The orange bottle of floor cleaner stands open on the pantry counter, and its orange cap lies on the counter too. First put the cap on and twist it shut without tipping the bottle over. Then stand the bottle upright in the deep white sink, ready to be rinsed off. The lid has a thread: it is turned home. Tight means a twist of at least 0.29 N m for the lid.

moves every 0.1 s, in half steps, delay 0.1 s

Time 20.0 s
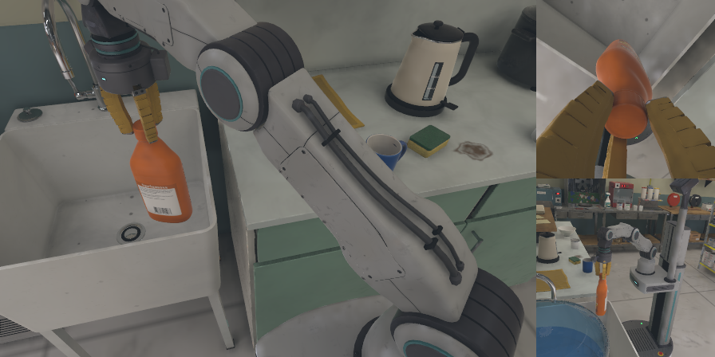C546 R443597371500600500542500591036e494547330

R480590519
R483590517
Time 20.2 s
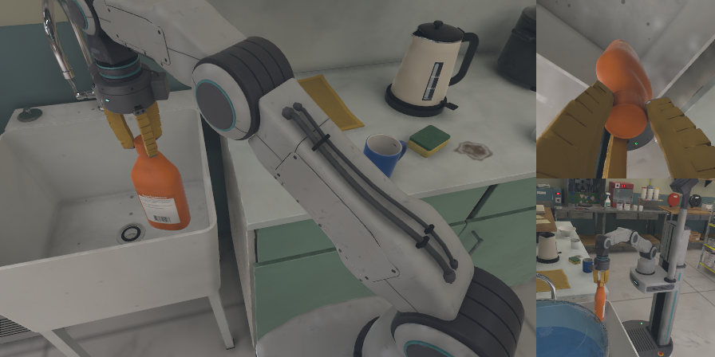C546 R440608373500600500542500591036e492552332

R487592512
R491592508
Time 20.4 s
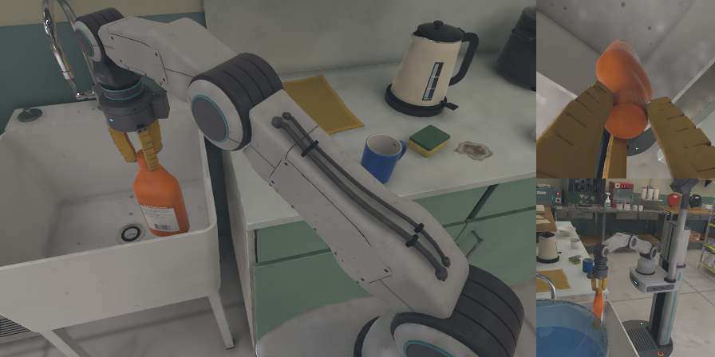C546 R438619375500600500542500591036e490557333

R494592506
R497592503
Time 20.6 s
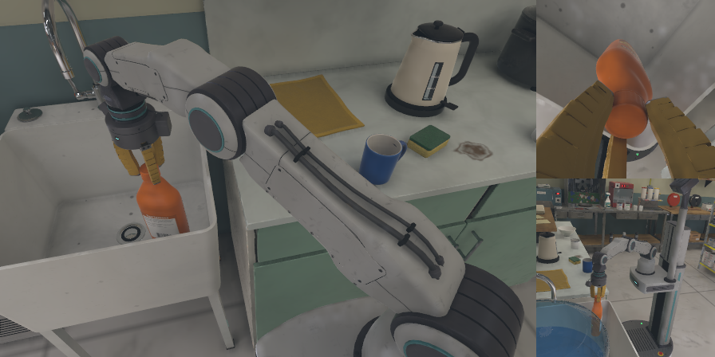C546 R437630376500600500542500591036e489562334

R500592500
R501592499
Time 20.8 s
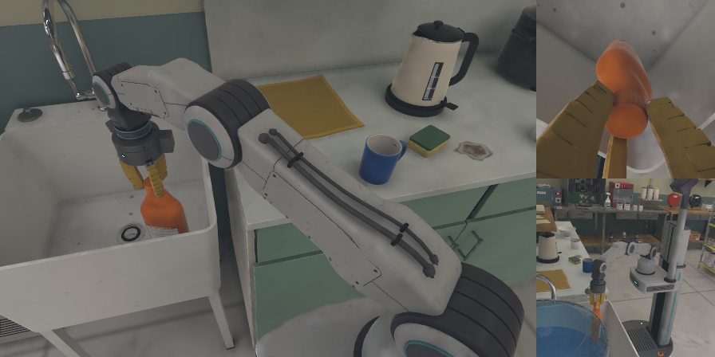C546 R437641376500600500542500591036e487566335

R501590499
R501580499
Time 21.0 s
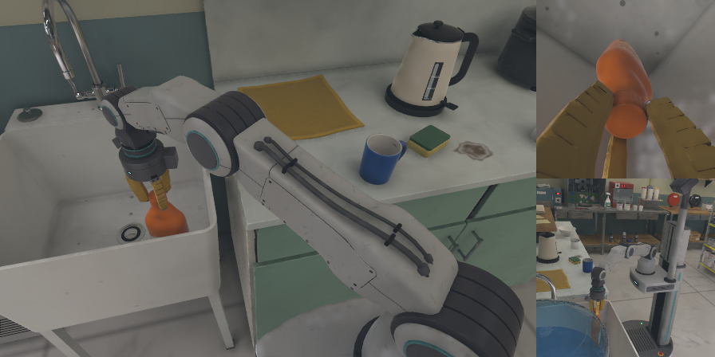C546 R437652376500600500542500591036e486572336

R503566500
R503544500
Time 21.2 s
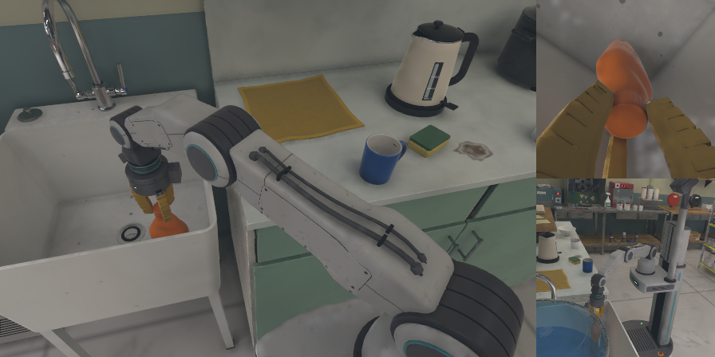C546 R437661376500600500542500591036e485577337

R503526500
R501514499
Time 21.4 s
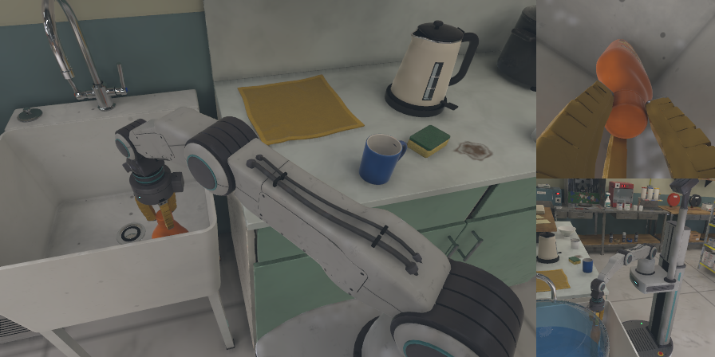C546 R437666376500600500542500591036e485580337

R503514497
hold
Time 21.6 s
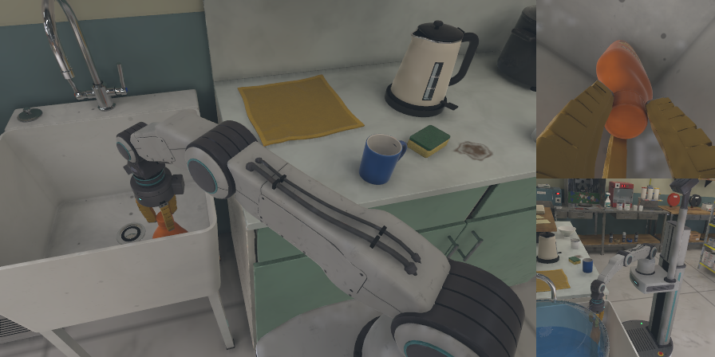C546 R437666376500600500542500591036e485581337

R504514499
hold
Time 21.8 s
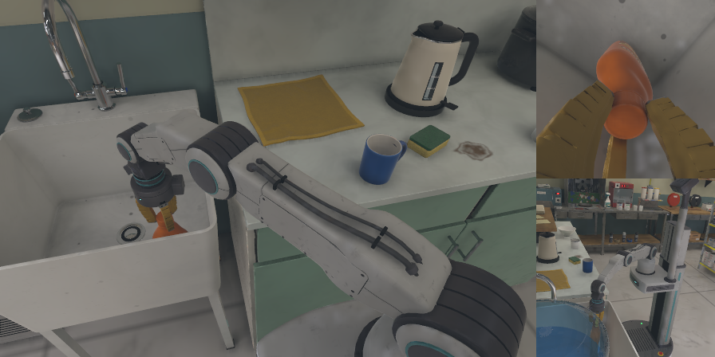C546 R437666376499600501542500591036e485581337

hold
R504512499499500499512
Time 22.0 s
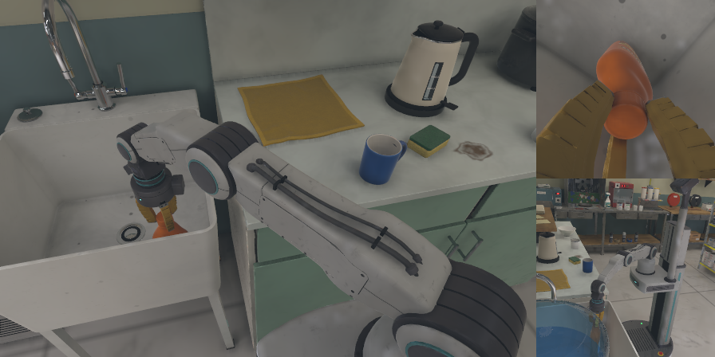C546 R437666376499600501542500591036e485581337

R504504499499500499516
R504502499
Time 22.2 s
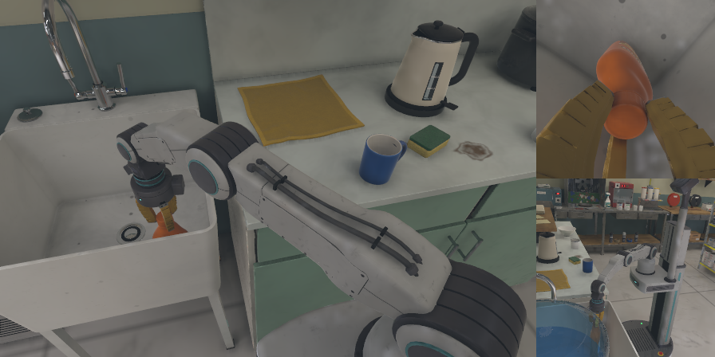C546 R436666376500600500542500591036e485581337

hold
hold
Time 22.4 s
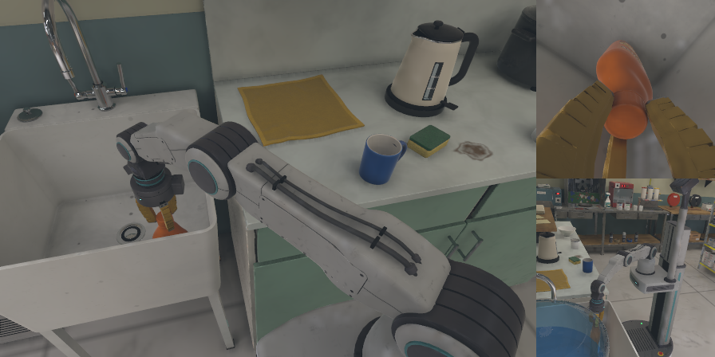C546 R437666376500600500542500591041e485581337

hold
hold
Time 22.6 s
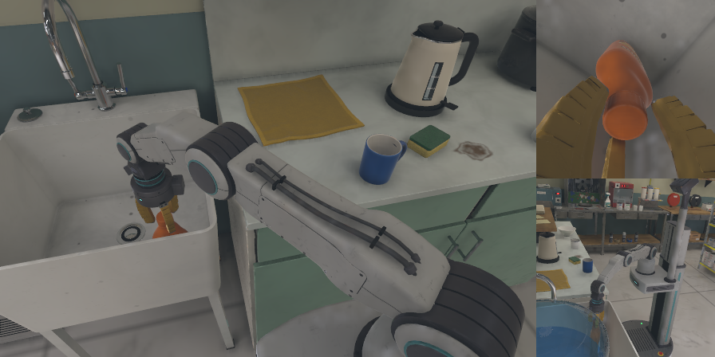C546 R437666376500600500542500591051e485581337

R501496499500500500540
R501482499500500500540
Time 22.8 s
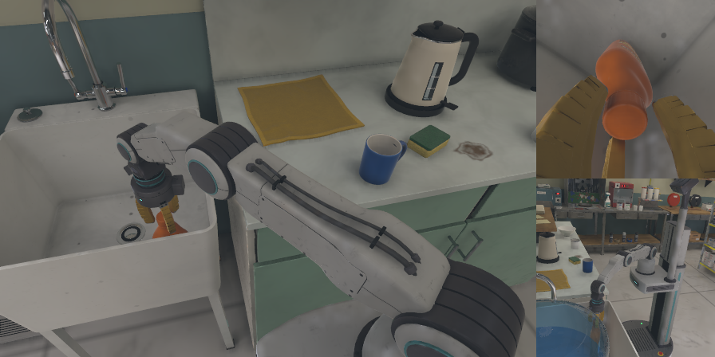C546 R437667376500600500542500591054e485581337

R501462499500500500540
R503434500500500500535
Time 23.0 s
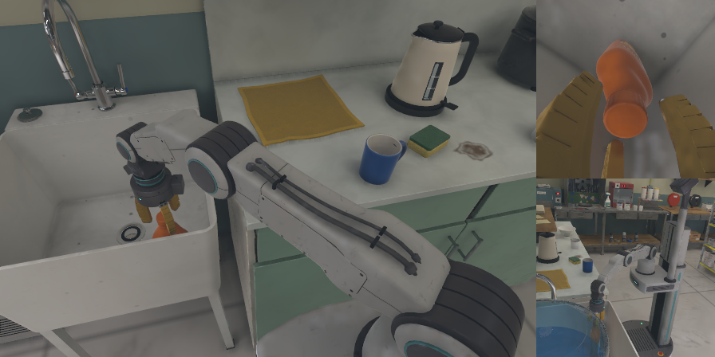C546 R437664376500600500542500591070e485578337

R504410499
R504398496
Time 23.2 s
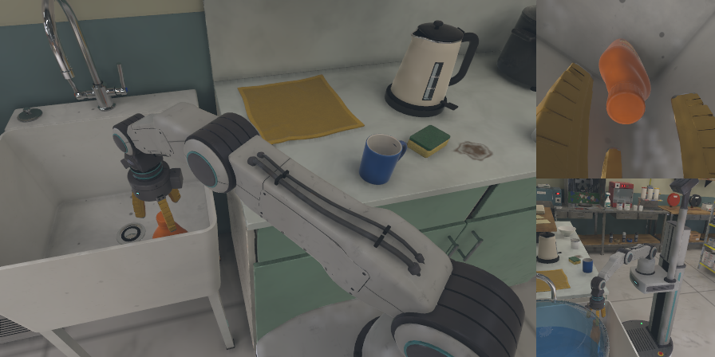C546 R437656376500600500542500591087e486571336

R504398493
R505400487
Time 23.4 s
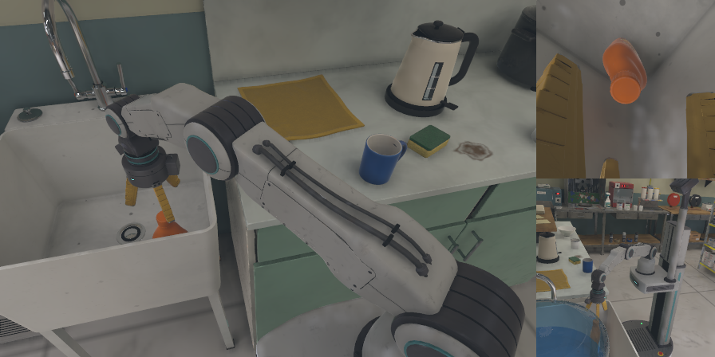C546 R437645376500600500542500591101e488565335

R505406485
R505426487
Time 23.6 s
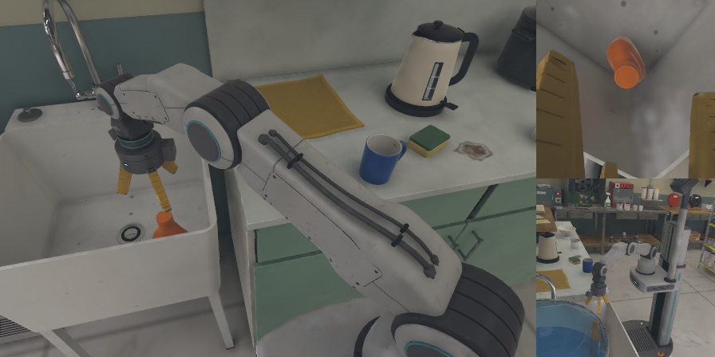C546 R437634374500600500542500591101e489559333

R505452490
R503476494
